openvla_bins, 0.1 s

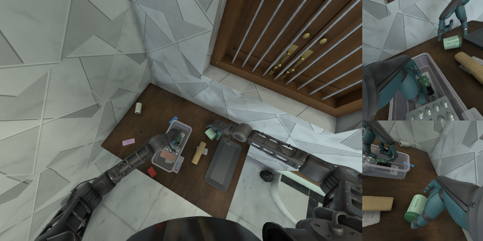R 209 79 809, -15 46 87, -59 -75 30, 61, tips 15 -5 124, 15 99 126, 6 43 74, -10 40 66. L -21 125 803, 19 46 87, -44 83 -34, 18, tips 16 -23 107, 17 -69 108, 6 -44 68, -10 -42 60. Base. Head -6 69. Camera 1605, 0 -36 -93

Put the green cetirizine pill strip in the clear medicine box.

128 130 132 128 128 128 162 128 128 128 128 128 128 128 128 128 128 128 128 128 130 133 128 128 128 40 128 128 128 128 128 128 128 128 128 128 128 128 128 128 128 128 128
